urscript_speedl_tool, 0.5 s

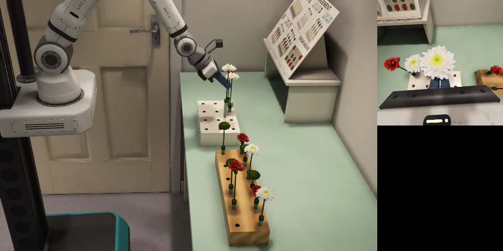R 152 735 1458, 69 72 8, 12 0 -99, 3. Base. Camera 1750, 1 53 85, 100 -2 0

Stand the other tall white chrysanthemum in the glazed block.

speedl(in_tool([0.014, 0.000, 0.048, 0.01, 0.01, 0.01]), a=5)
rq_move(255)
set_base([0.000, 0.000, 0.000])
